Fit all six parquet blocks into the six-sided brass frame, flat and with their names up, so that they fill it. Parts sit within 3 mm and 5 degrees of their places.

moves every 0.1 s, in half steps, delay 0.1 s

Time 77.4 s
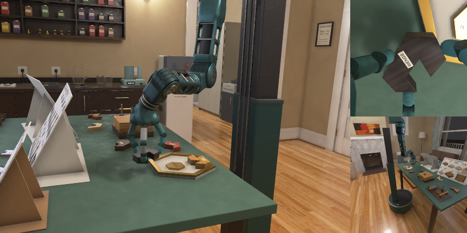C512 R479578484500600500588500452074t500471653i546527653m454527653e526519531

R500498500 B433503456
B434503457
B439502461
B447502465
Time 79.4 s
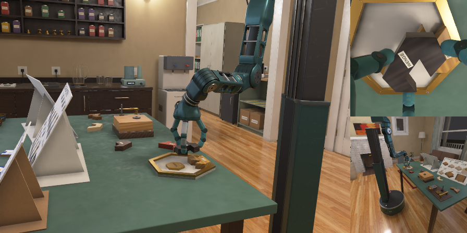C512 R512578504500600500577500436074t500471653i546527653m454527653e570519541

R513512535500498500500
R509514526
R505512514
R502508503
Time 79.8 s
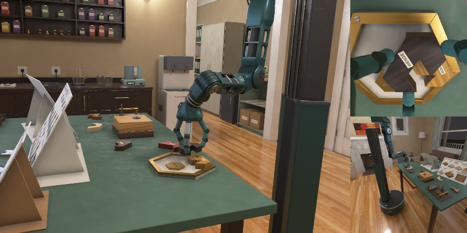C512 R514581511500600500578500437074t500471653i546527653m454527653e574520546

hold
hold
hold
R501506502502498499500
R501510502
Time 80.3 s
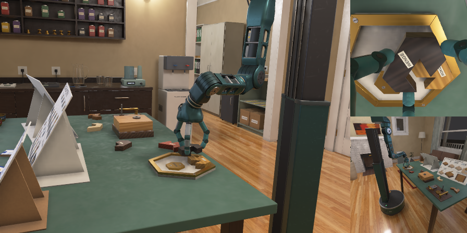C512 R514581511500600500578500437074t500471653i546527653m454527653e574520546

R501510502
R500506500
R500506500
R498506501
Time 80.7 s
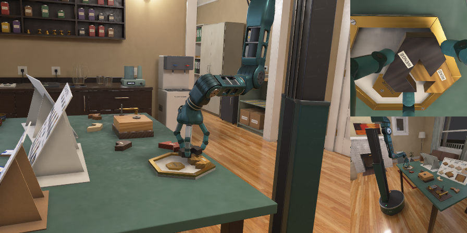C512 R514583511501600501578500437074t500471653i546527653m454527653e574520546

R498508501
R500508500
hold
hold
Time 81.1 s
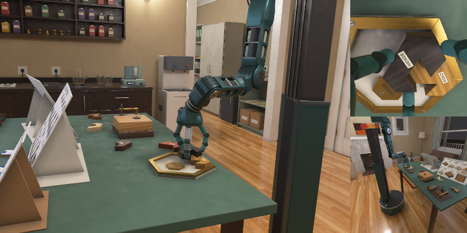C512 R514585511501600501578500438074t500471653i546527653m454527653e574520546

R500500500
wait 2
R500506500
R500512500
R500514500
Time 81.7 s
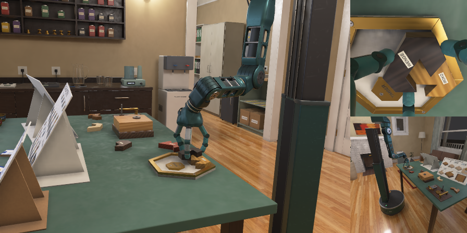C512 R514586511501600501578500437074t500471653i546527653m454527653e574520546

R500514500
R500510500
R500508500498502501500
R500506500
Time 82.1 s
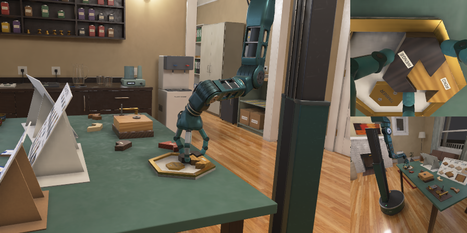C512 R514588511501600501578500437074t500471653i546527653m454527653e574520546

R501504502500500500500
hold
R500500500
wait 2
Rt500495500i504502500m494503500
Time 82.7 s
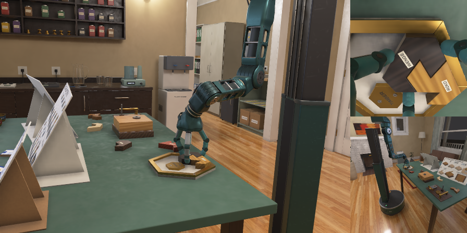C512 R514589511500600500578500437074t500471653i546527653m454527653e574520546

Rt500497499i506504500
Rt500497499m494504500
Rt500495500i503502500
Rt500497501i499500500m499500500
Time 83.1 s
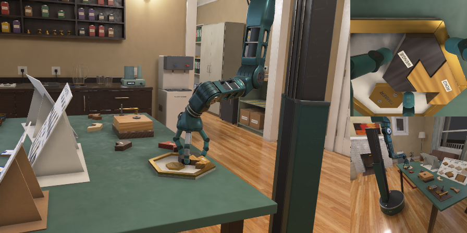C512 R514589511500600500578500437085t500467652i551530653m448530653e574520546

hold
Rt500501500
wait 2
R500486500
R500468503
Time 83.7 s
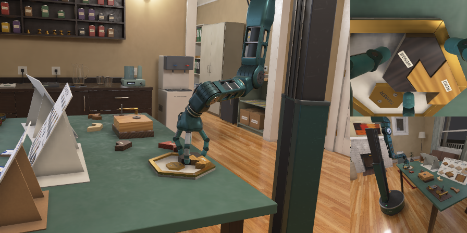C512 R514588511500600500578500437086t500465653i550529653m448530653e574520546

R498450507500498500500
R495444516500494500500
R485460543500484500500
R476480572500474500500
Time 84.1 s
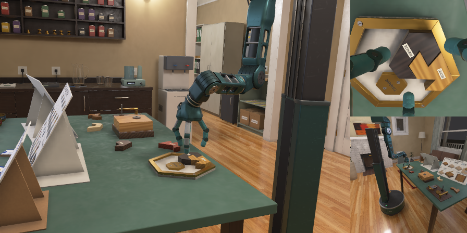C512 R513579513500600500580500440086t500465653i550529653m448530653e575520547

R467494594500466500500
R466498599500464500500
R468500595501466502500
R471500583501468502500
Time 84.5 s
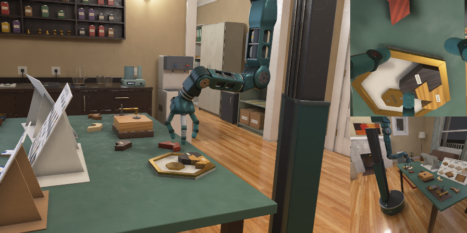C512 R506578534501600500593499462086t500465653i550529653m448530653e583520554

R475500568500474503500
R481500551501480502500
R489500535501488502500
R493500520501492502500
